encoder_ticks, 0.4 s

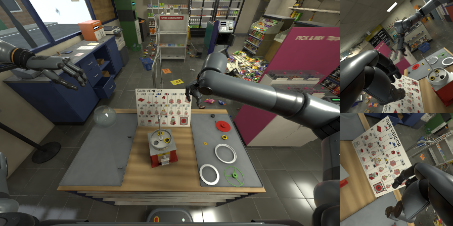R joints 65 64 -57 119 64 -78 38, 575 -124 371, -5 -20 -98, 88 46 -14, 27, tips 17 16 123, 26 76 125, 6 44 75, -13 40 66. L joints 32 62 17 87 119 -104 -47, 521 363 499, 8 -40 -91, -19 89 -41, 23, tips 17 -27 124, 25 -66 124, 6 -67 124, -13 -40 66. Torso joints 866. Base. Head 0 46. Camera 131 0 742, 70 0 -72, 0 -100 0
2792,2772,1401,3400,2778,1166,2483,27,17,16,123,26,76,125,6,44,75,-13,40,66,2416,2753,2241,3038,3404,863,1513,23,17,-27,124,25,-66,124,6,-67,124,-13,-40,66,866,0,0,2048,2048,2571

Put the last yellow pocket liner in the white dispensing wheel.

2723,2798,1343,3412,2626,1133,2642,27,17,16,123,26,76,125,6,44,75,-13,40,66,2416,2753,2241,3038,3404,863,1513,24,17,-27,124,26,-67,124,6,-67,124,-13,-40,66,866,0,0,2048,2048,2571
